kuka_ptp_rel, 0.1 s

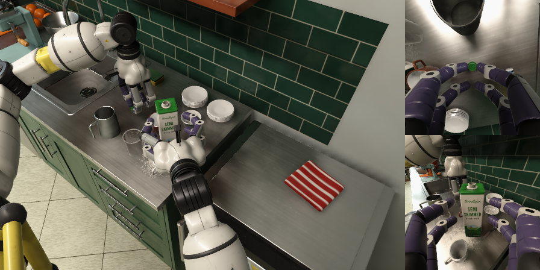R joints 66 -8 -60 95 -127 48 -79, 584 470 169, 17 95 -26, 98 -18 0, 94, tips 29 -60 234, 29 60 234, -29 60 234, -29 -60 234. L joints 100 83 -78 100 -85 110 119, 546 755 60, 0 0 -100, -18 98 0, 21, tips 30 22 234, 29 -24 234, -29 -18 232, -29 18 232. Torso joints 499. Camera 372 -210 910, 30 60 -74, 90 -43 2

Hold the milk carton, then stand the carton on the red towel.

R: PTP_REL {A1 -0.20, A2 -0.69, A3 -0.44, A4 -1.16, A5 -0.27, A6 -0.72, A7 -0.37}
R: GRIP(81.8)
L: PTP_REL {A1 -0.30, A2 -1.43, A3 2.08, A4 -0.45, A5 0.48, A6 1.83, A7 1.70}
L: GRIP(5.3)
L: SET_thumb({thumb_x 0.0, thumb_y -1.1, thumb_z -0.4})
L: SET_index({index_x 0.0, index_y 1.5, index_z -0.5})
L: SET_middle({middle_x 0.0, middle_y 1.1, middle_z -0.6})
L: SET_ring({ring_x 0.0, ring_y -1.1, ring_z -0.6})
SET_torso({t1 0.8})
